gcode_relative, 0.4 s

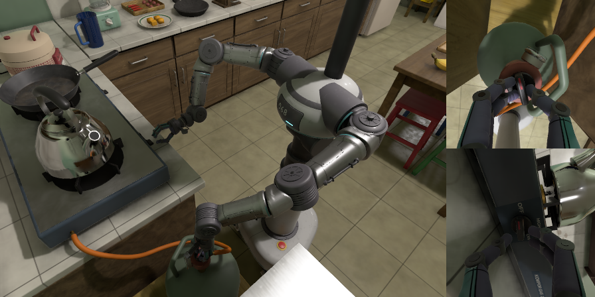R 469 -233 855, 96 23 -14, 17 -14 98, 18, tips 0 -15 96, 8 14 96, -8 14 96. L 484 171 765, 17 -1 -99, 35 -93 7, 8, tips 0 11 97, 8 -11 98, -8 -6 96. Camera 577 479 1527, -32 -61 -73, -89 45 1

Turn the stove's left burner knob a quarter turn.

T1 G91 G1 X17.0 Y4.6 Z-2.3 A0.0 B0.0 C0.0 S18.8
T1 M100 (thumb) 0.0 -2.8 1.7
T1 M100 (index) 0.0 2.4 0.7
T1 M100 (middle) 0.0 2.4 0.7
T2 G91 G1 X-0.1 Y-0.4 Z29.1 A0.0 B0.0 C0.0 S19.2
T2 M100 (thumb) 0.0 9.4 -0.6
T2 M100 (index) 0.0 -7.2 -0.6
T2 M100 (middle) 0.0 -9.7 0.2
